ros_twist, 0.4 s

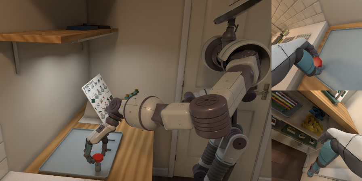R 232 -385 752, -9 -6 -99, 99 -14 -8, 119, tips 21 -14 152, 30 130 154, 6 130 155. L 691 411 946, 0 0 -100, -68 -73 0, 44, tips 21 -25 154, 30 -88 155, 6 -90 155. Base. Camera 454 1233 1555, 7 -95 -31, -100 -8 3

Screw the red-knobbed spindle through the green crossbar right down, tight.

right_twist: {linear: {x: 0.000, y: 0.000, z: 0.000}, angular: {x: 0.00, y: 0.00, z: 0.00}}
right_gripper: {position: 0.119}
right_thumb: {thumb_x: 0.000, thumb_y: 0.000, thumb_z: 0.000}
right_index: {index_x: 0.000, index_y: 0.000, index_z: 0.000}
right_middle: {middle_x: 0.000, middle_y: 0.000, middle_z: 0.000}
left_twist: {linear: {x: 0.000, y: 0.000, z: 0.043}, angular: {x: 0.00, y: 0.00, z: 0.00}}
left_gripper: {position: 0.026}
left_thumb: {thumb_x: 0.008, thumb_y: -0.073, thumb_z: -0.023}
left_index: {index_x: -0.002, index_y: 0.051, index_z: -0.013}
left_middle: {middle_x: 0.002, middle_y: 0.034, middle_z: -0.008}
cmd_vel: {linear: {x: 0.000, y: 0.000}, angular: {z: 0.000}}
